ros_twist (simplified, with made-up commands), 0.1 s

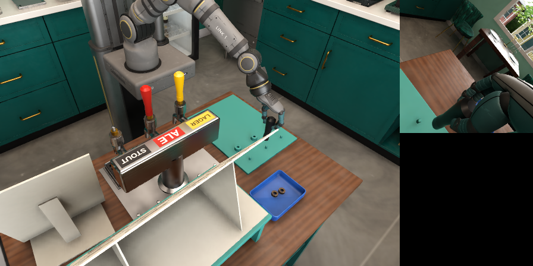R 616 141 147, 0 0 -100, 99 14 0, 21, tips 12 22 104, 20 55 106, 6 55 105. Base. Camera 968 -458 747, -54 46 -71, 63 77 2

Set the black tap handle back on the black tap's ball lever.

twist: {linear: {x: -0.023, y: -0.148, z: 0.178}, angular: {x: 0.00, y: -0.01, z: -0.20}}
gripper: {position: 0.006}
thumb: {thumb_x: 0.000, thumb_y: 0.000, thumb_z: 0.000}
index: {index_x: 0.000, index_y: 0.000, index_z: 0.000}
middle: {middle_x: 0.000, middle_y: 0.000, middle_z: 0.000}
cmd_vel: {linear: {x: 0.000, y: 0.000}, angular: {z: 0.00}}
